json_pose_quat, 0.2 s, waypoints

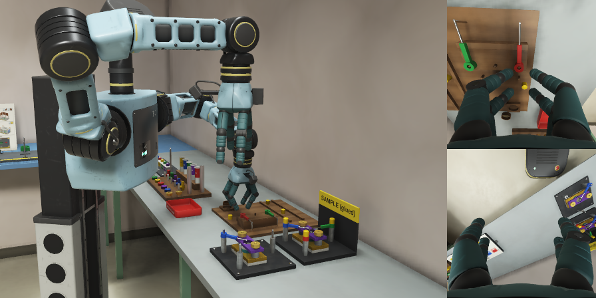R 389 -270 381, 0 0 -100, 0 100 0, 112, tips 19 -66 131, 19 66 131, -19 66 131, -19 -66 131. L 329 302 81, -6 8 -100, -83 -55 1, 25, tips 19 20 131, 19 -21 131, -19 -20 131, -19 21 131. Base. Camera 509 -1156 566, -16 97 -20, 99 16 1
{"right": {"position": [0.389, -0.270, 0.381], "rotation": [0.001, 0.000, -1.000, -0.001], "gripper": 0.112, "thumb": [0.019, -0.066, 0.131], "index": [0.019, 0.066, 0.131], "middle": [-0.019, 0.066, 0.131], "ring": [-0.019, -0.066, 0.131]}, "left": {"position": [0.329, 0.302, 0.081], "rotation": [0.019, -0.879, 0.474, 0.045], "gripper": 0.025, "thumb": [0.019, 0.020, 0.131], "index": [0.019, -0.021, 0.131], "middle": [-0.019, -0.020, 0.131], "ring": [-0.019, 0.021, 0.131]}, "base": [0.000, 0.000, 0.000]}

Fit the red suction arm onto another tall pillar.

{"left": {"position": [0.331, 0.309, 0.080], "rotation": [0.023, -0.872, 0.486, 0.048], "thumb": [0.019, 0.021, 0.131]}}
